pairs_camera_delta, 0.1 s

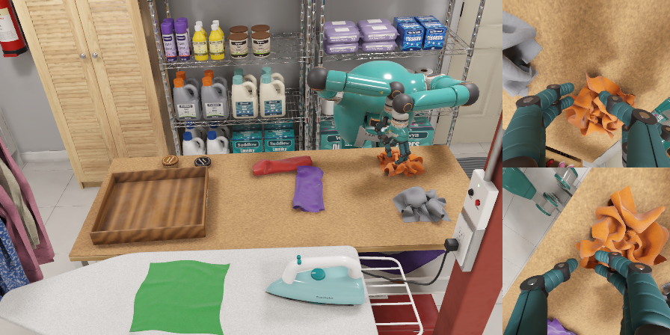R 568 -108 1846, 4 81 59, 68 40 -61, 24, tips 0 -21 145, 12 20 146, -12 20 147. L 563 -41 1732, 6 81 58, -49 -48 73, 36, tips 0 27 146, 12 -26 146, -12 -26 147. Base. Camera 1102, -5 -81 -58

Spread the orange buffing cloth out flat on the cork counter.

R: position x=+6 y=+11 z=+8 rotation rx=+0.0 ry=+2.5 rz=+1.2 grip=+1 thumb thumb_x=+0 thumb_y=+0 thumb_z=+0 index index_x=+0 index_y=+0 index_z=+0 middle middle_x=+0 middle_y=-1 middle_z=-1 | L: position x=-7 y=+13 z=+13 rotation rx=+0.2 ry=+2.6 rz=+2.3 grip=-1 thumb thumb_x=+0 thumb_y=-1 thumb_z=+0 index index_x=+0 index_y=+0 index_z=+0 middle middle_x=+0 middle_y=+0 middle_z=+0 | base forward=+0 left=+0 turn_left=+0.0
